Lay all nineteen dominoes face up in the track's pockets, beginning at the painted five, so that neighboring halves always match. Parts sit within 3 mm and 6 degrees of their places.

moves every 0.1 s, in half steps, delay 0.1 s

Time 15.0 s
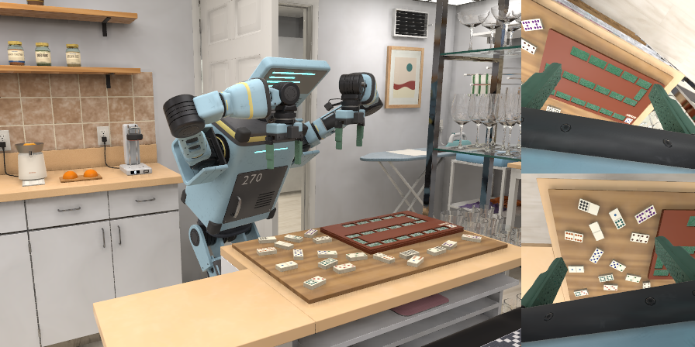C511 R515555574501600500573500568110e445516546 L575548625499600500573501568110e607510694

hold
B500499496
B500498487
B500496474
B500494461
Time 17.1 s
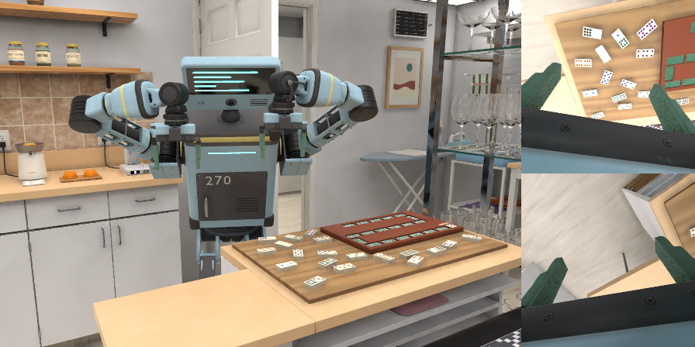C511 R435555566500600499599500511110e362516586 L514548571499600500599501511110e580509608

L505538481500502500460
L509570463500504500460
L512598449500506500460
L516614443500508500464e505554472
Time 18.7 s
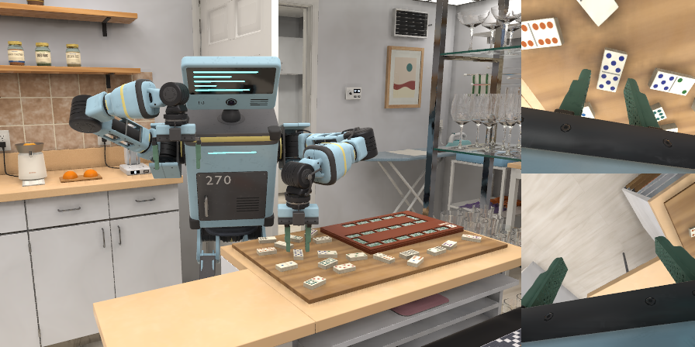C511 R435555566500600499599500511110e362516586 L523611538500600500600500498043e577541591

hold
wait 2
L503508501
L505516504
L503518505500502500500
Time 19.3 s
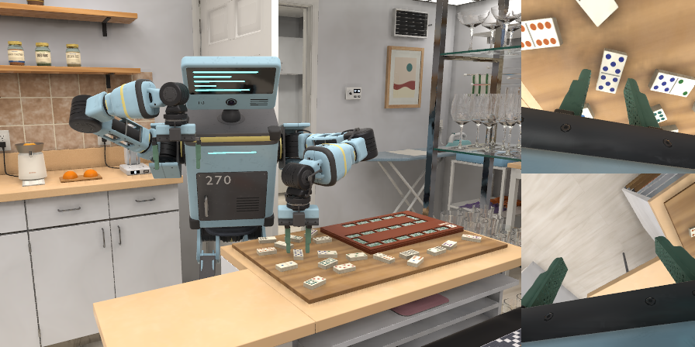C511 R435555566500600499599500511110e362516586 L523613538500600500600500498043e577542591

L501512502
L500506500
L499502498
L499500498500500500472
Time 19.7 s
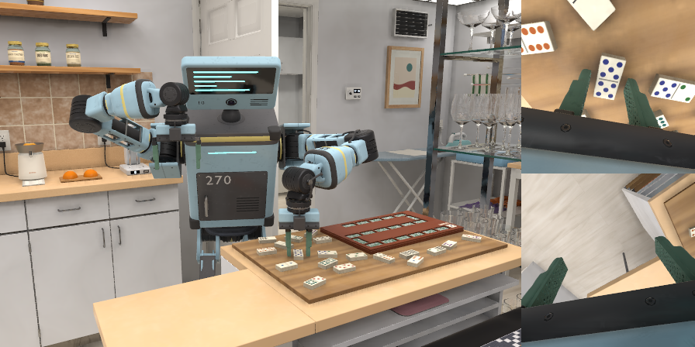C511 R435555566500600499599500511110e362516586 L523615539500600500600500497043e577543591

L500500500
hold
hold
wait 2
L500482500
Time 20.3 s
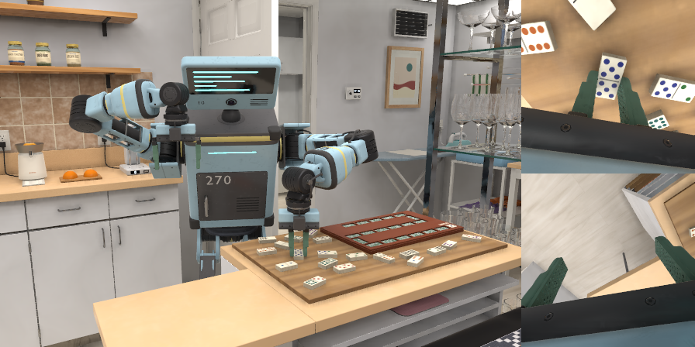C511 R435555566500600499599500511110e362516586 L523615539500600500600500497026e577543591

L503464501500498500500
L515458505500492500500
L532464516500484500500
L564474528500468500500e553482544
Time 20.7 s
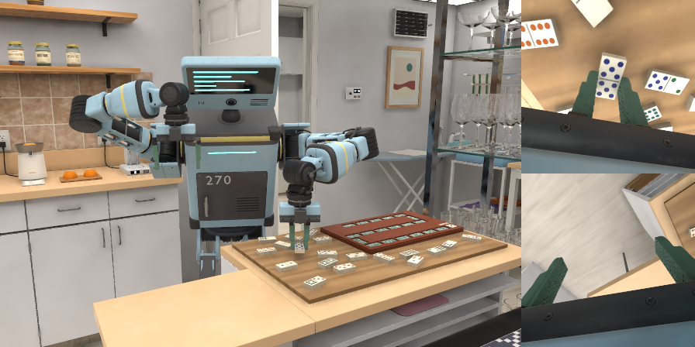C511 R435555566500600499599500511110e362516586 L525608539500600500600500501026e581540594

L593484539501454502500e571486563
L609492546501448502500e578496575
L612494547500446500500e572498578
L613502548502444499500
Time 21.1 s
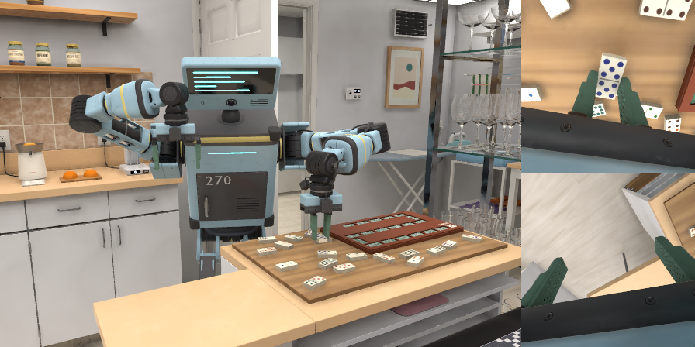C511 R435555566500600499599500511110e362516586 L546605548499600500594501535026e596538610

L612498547502444499500
L612502547502446499500
L614500546500446500500
L612500547500446500500e539516584
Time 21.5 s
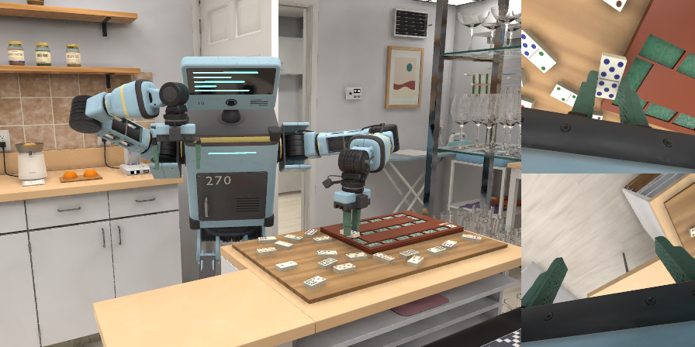C511 R435555566500600499599500511110e362516586 L570605558499600500571500570026e608542629

L612500547502444499500e531516579
L612500547502444499500e524518574
L615502547502444499500e520522571
L613500544500446500500e514518566
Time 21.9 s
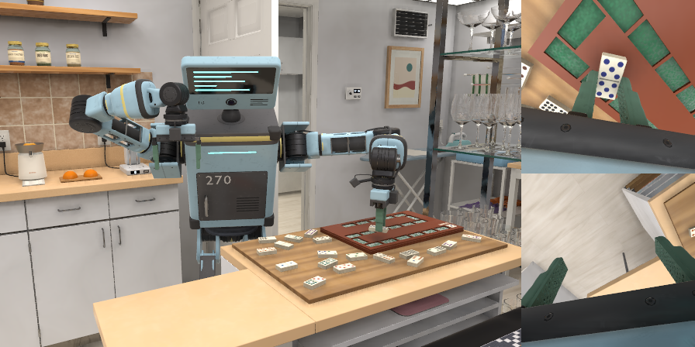C511 R435555566500600499599500511110e362516586 L595605569499600500536500593026e614546645

L612502547500446500500
L612500547502444499500
L612502547502444499500
L613504544501446497500
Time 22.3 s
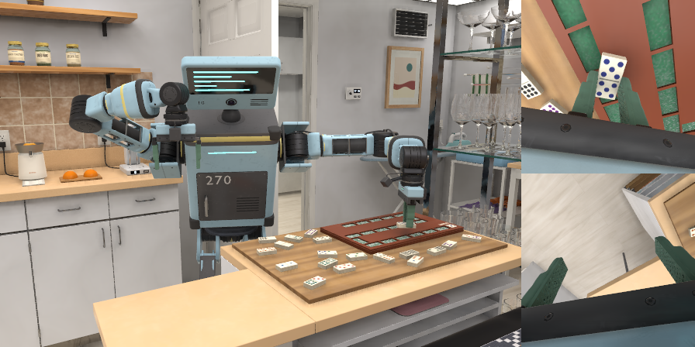C511 R435555566500600499599500511110e362516586 L620605579499600501495499600026e615550657

L611508545501446497500
L593512539500454500500
L573516532500464500500
L549514518501476497500
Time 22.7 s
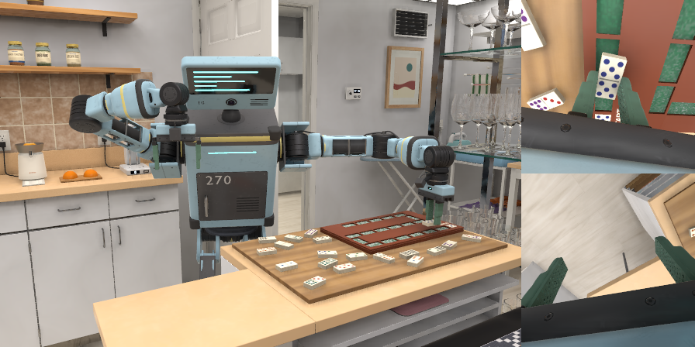C511 R435555566500600499599500511110e362516586 L642607588498600501459499591026e615551660

L526510508501488497500
L509506504
L503504501
hold
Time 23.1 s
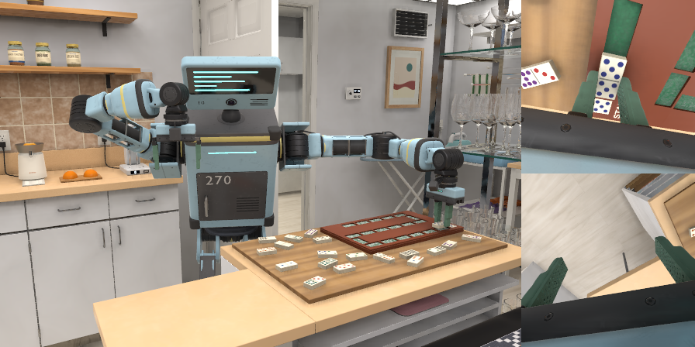C511 R435555566500600499599500511110e362516586 L647609590500600501451499587026e615551660

hold
hold
L506496506
L511496512
L509502508
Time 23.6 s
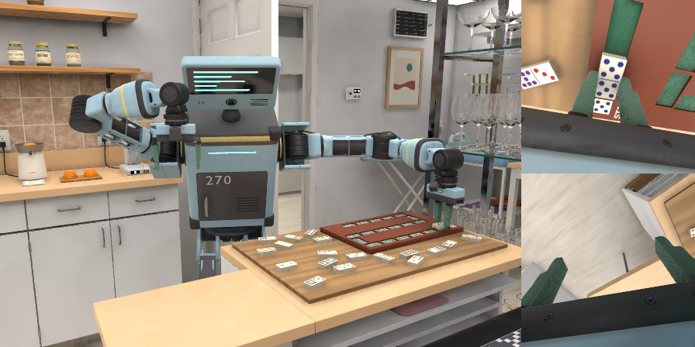C511 R435555566500600499599500511110e362516586 L648609591500600501452499588026e615551661

L504510502
L500512500
L500510500
L500508500
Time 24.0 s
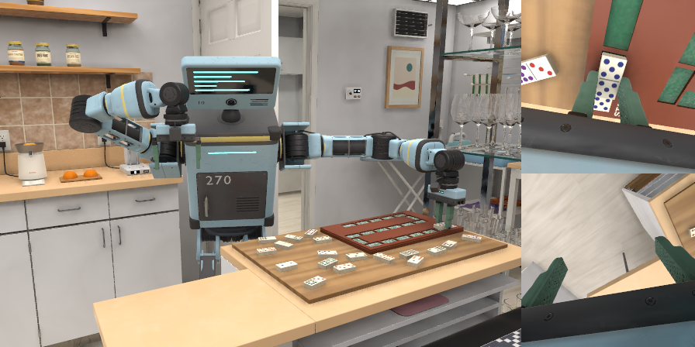C511 R435555566500600499599500511110e362516586 L649610592500600501452499588026e615552661

L500506500500500500510
L500504500
hold
hold
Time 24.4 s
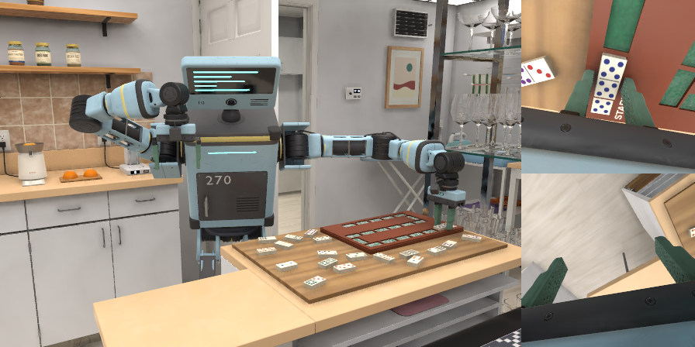C511 R435555566500600499599500511110e362516586 L649612592500600501452499588036e615552660

hold
hold
L500486500
L497474499500500500507
L484470493500502500500
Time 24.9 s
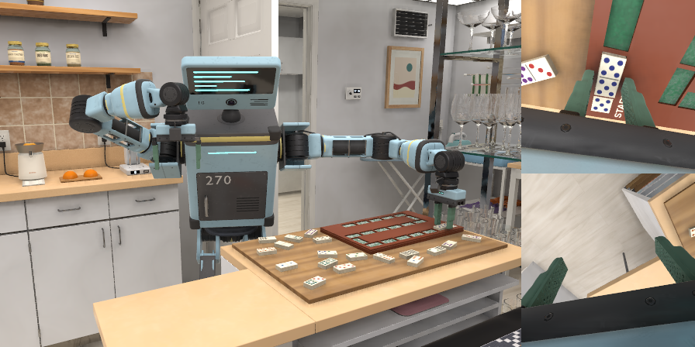C511 R435555566500600499599500511110e362516586 L649609591500600501452499588042e615551661

L465476483500504500500
L433482467500510500500
L403488452500514500500
L388494444500516500500
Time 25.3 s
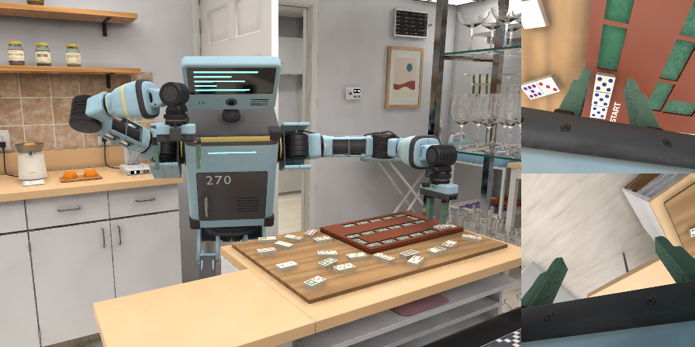C511 R435555566500600499599500511110e362516586 L635605585500600501458499591043e615551659

L382498443500518500500
L382500443500518500500
L384500442498518501500e495486443
L384498442498518501500e490482434
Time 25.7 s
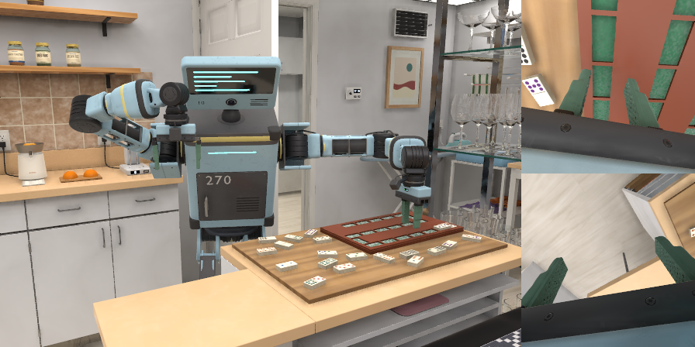C511 R435555566500600499599500511110e362516586 L610605572500600500470500595043e614549649

L381498441498516501500e485480426
L382500443501516502500e479482422
L384500442500518500500e472484415
L384500442500518500500e465486410
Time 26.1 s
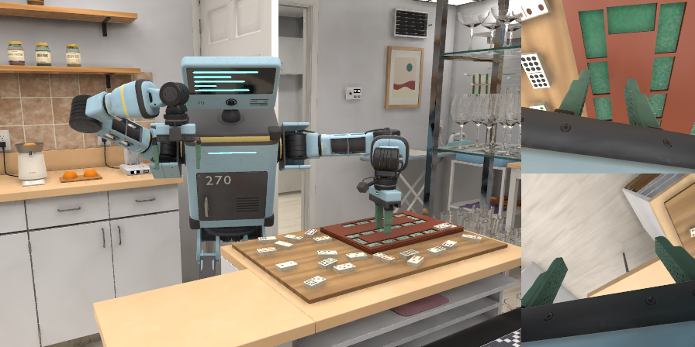C511 R435555566500600499599500511110e362516586 L584604559500600500483500598043e610545632

L381502441500518500500e456490407
L383504440498516501500e447488408
L387508443498516501500e443492413
L403518452498514501500e446500425
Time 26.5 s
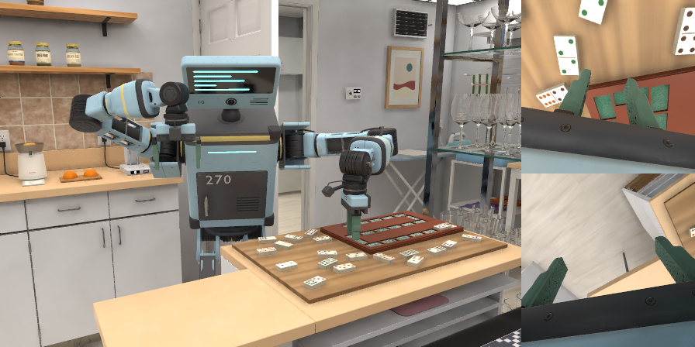C511 R435555566500600499599500511110e362515586 L558605546500600500495500600043e599542612

L422528464500512500500e451508438
L450516473498508501500
L474516487
L491512496
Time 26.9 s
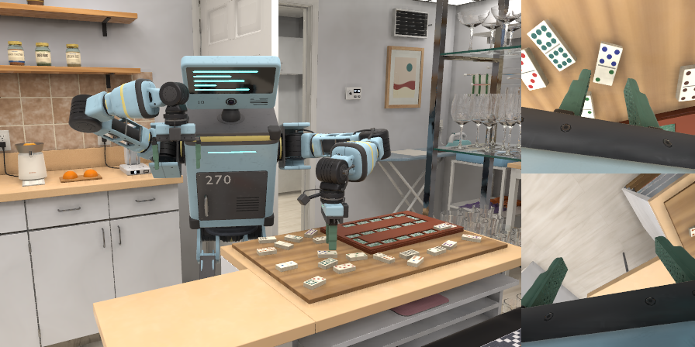C511 R435555566500600499599500511110e362516586 L546610541500600500502500600043e591543603

hold
hold
L500500500
L500500500500502500500
hold
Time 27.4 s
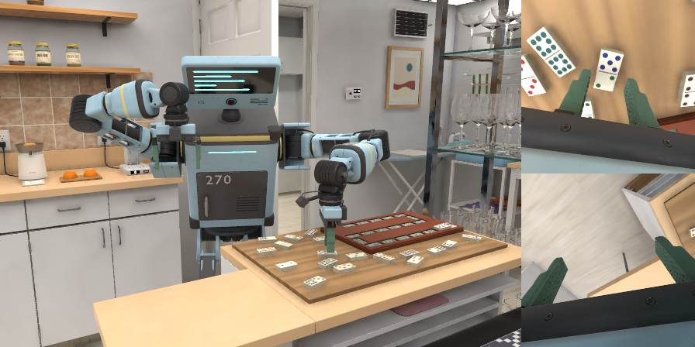C511 R435555566500600499599500511110e362516586 L545611541500600500502500600043e591544602

hold
L499512498
L498522497
L498522497
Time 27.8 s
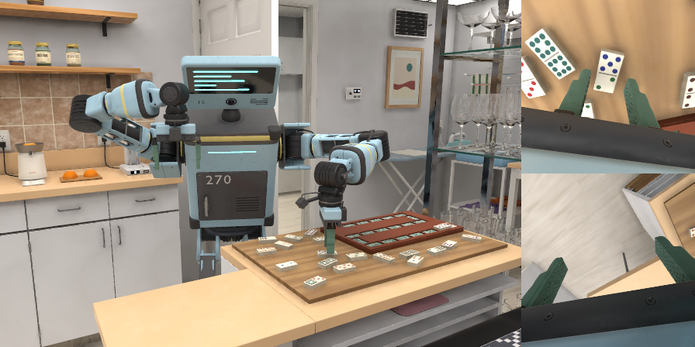C511 R435555566500600499599500511110e362516586 L545613540500600500502500600043e590545602

L499514498
L500508500
hold
hold
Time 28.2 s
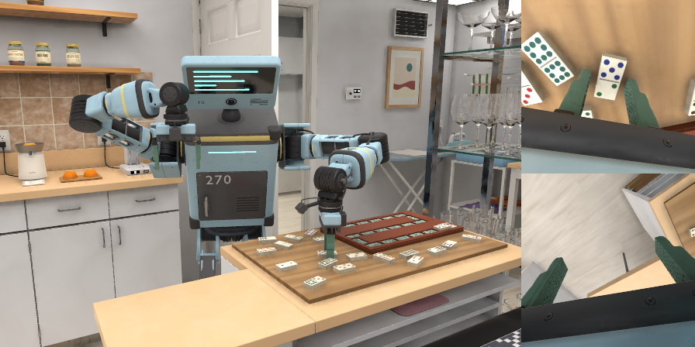C511 R435555566500600499599500511110e362516586 L545615540500600500502500600043e590546601

L500500500500500500472
hold
hold
hold
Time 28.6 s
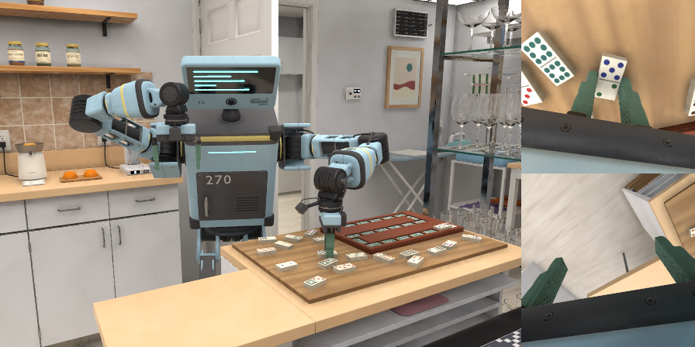C511 R435555566500600499599500511110e362516586 L545615540500600500502500600026e590546601

hold
hold
L500480500
L503464501500502500500
L513458506500512500500
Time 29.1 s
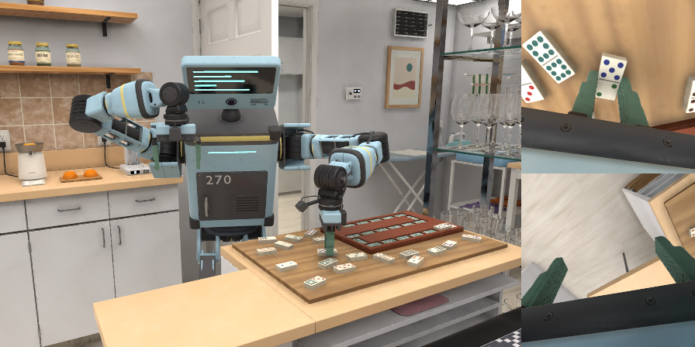C511 R435555566500600499599500511110e362516586 L545611540500600500503500600026e591545602

L530464515500526500500
L560472528500548500500
L584484542501570502500e554498566
L599492549503580501500e555498577
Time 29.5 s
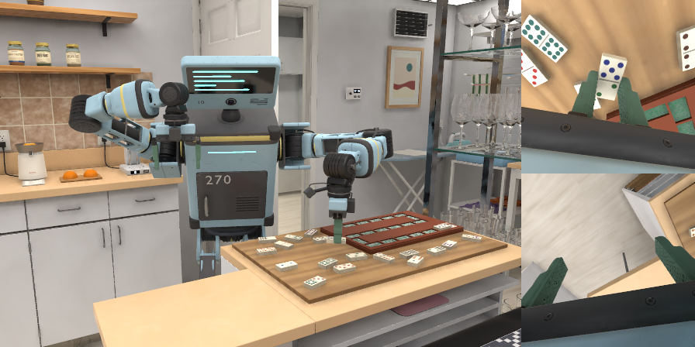C511 R435555566500600499599500511110e362516586 L557605546500600499537501593026e599543612

L601496553502584499500
L601494548500586500500
L603504552502588499500
L604500549500586500500
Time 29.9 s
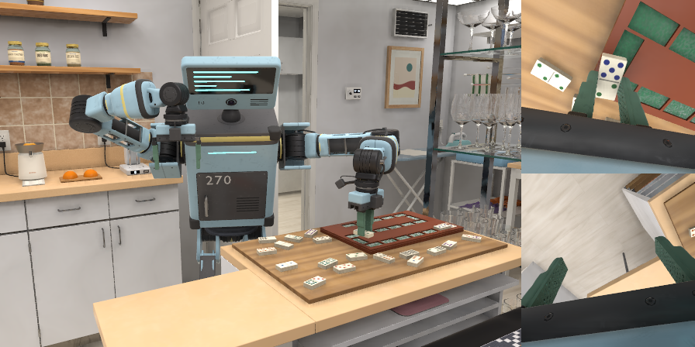C511 R435555566500600499599500511110e362516586 L580604557500600500585500553026e609545629

L603500552500586500500
L599500549502586499500
L597502548501584497500
L596502547499582498500
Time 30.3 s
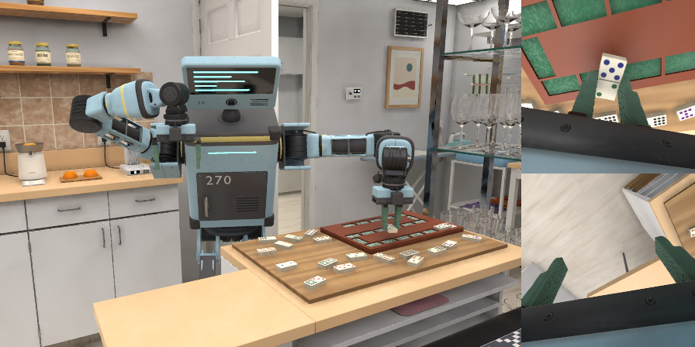C511 R435555566500600499599500511110e362516586 L602605568500600500600500492026e613549644

L598500547500582500500
L596502547500582500500
L596506547500582500500
L586508541499572498500
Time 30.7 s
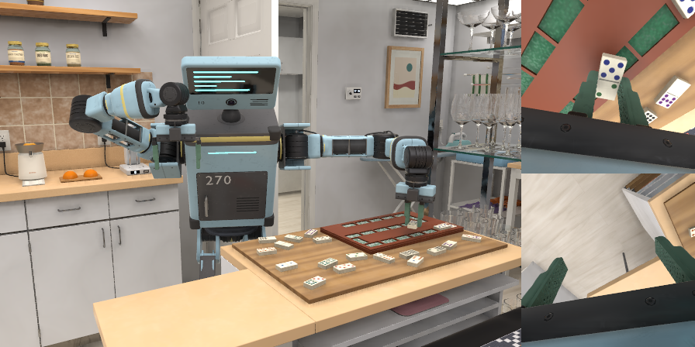C511 R435555566500600499599500511110e362516586 L623605578499600500577500436026e615551655

L573512535499562498500
L552512526501546497500
L531510514502528499500
L515506505500512500500
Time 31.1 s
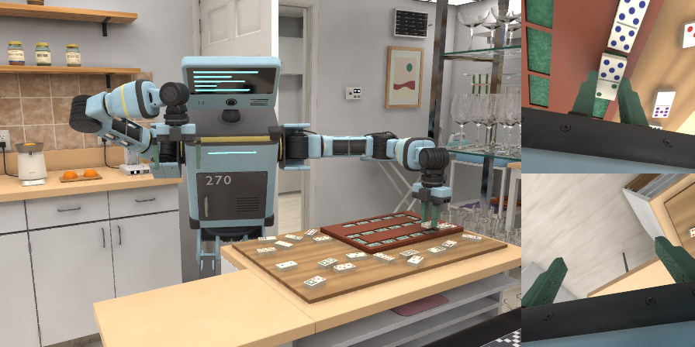C511 R435555566500600499599500511110e362516586 L635608584500600500551500414026e615551659

hold
L500502500
hold
hold
L497500499
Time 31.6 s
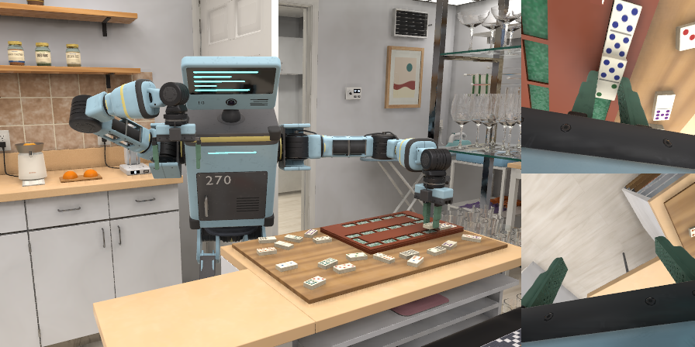C511 R435555566500600499599500511110e362516586 L635608584500600500549500413026e615551659

L491502496
L486504492
L489508493
L496512498
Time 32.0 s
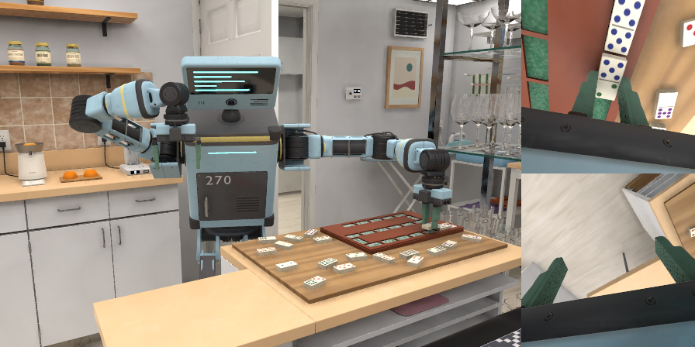C511 R435555566500600499599500511110e362516586 L633609583500600500549500413026e615552658

L500512500
L501510502
L500508500
L500506500500500500510
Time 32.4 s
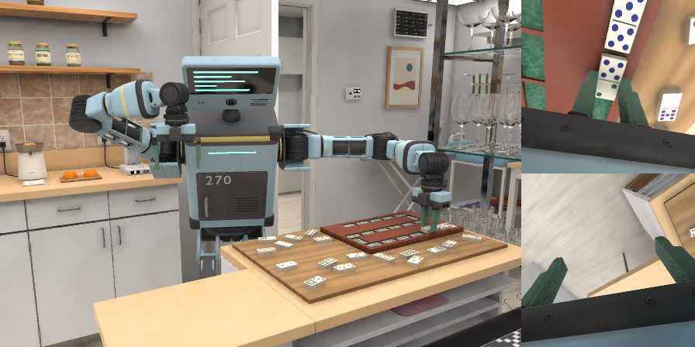C511 R435555566500600499599500511110e362516586 L633611583500600500549500413026e615552658

L500504500
hold
hold
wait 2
L500486500
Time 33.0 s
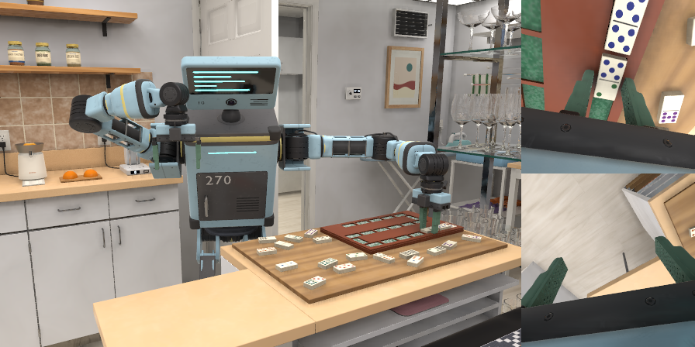C511 R435555566500600499599500511110e362516586 L633612583500600500549500413036e615552658

L499474498500500500507
L492472493500490500500
L479476484500474500500
L459482473500452500500
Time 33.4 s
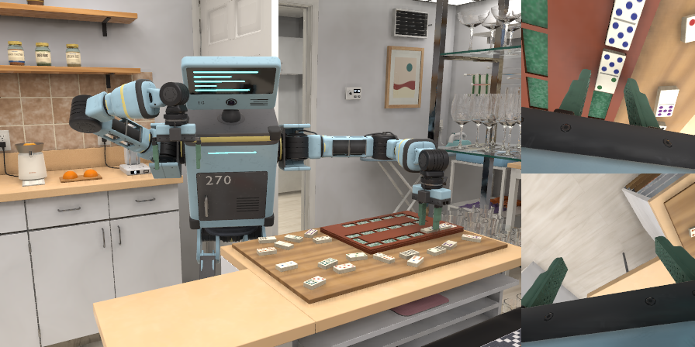C511 R435555566500600499599500511110e362516586 L632607582500600499554500416043e615551657

L441488460500432500500
L432494454500420500500
L430496450500416500500
L430498450500414500500
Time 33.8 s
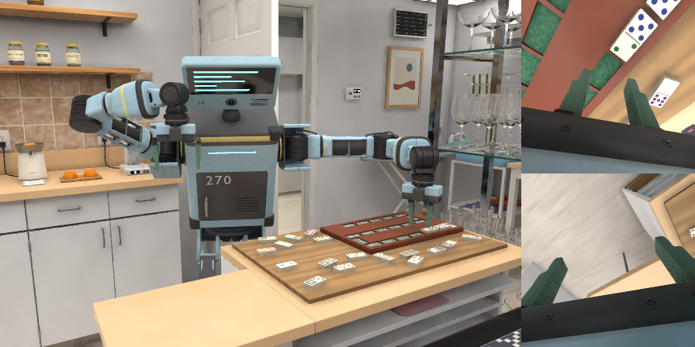C511 R435555566500600499599500511110e362516586 L619605573500600499589499454043e614551650

L428498451500414500500e492490449
L429500453500414500500e489488449
L430498450498414501500
L430500450498414501500
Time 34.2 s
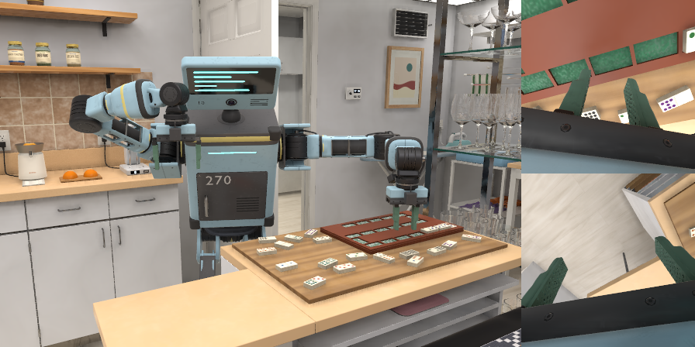C511 R435555566500600499599500511110e362516586 L602604561501600500597499524043e612549638

L428500451500414500500
L430500450500414500500
L430502450498414501500e473492437
L429504453498414501500e471490441
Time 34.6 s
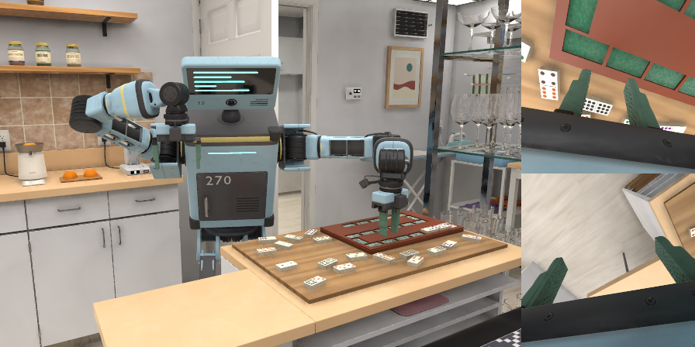C511 R435555566500600499599500511110e362516586 L588605552501600500569499572043e607548625

L429504453498414501500
L428508451498414501500
L431514452500416500500
L441516458500428500500
